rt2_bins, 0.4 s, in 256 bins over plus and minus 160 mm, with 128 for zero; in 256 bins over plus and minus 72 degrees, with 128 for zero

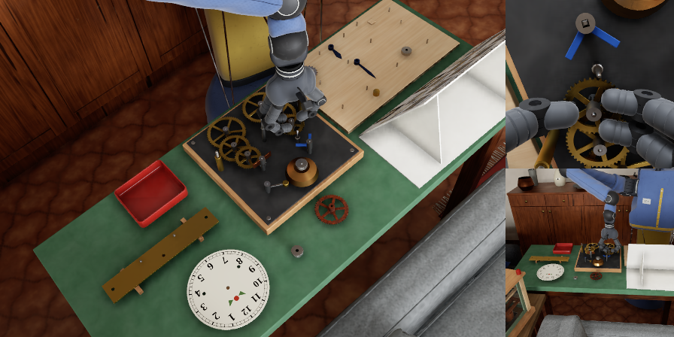R 671 -186 883, 0 0 -100, -3 -100 0, 18, tips 0 -21 159, 15 19 160, -15 20 160. Camera 1396 -490 1929, -52 13 -84, 39 91 -10

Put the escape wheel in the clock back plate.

0 118 135 161 128 128 128 224 128 128 128 128 128 128 128 128 128
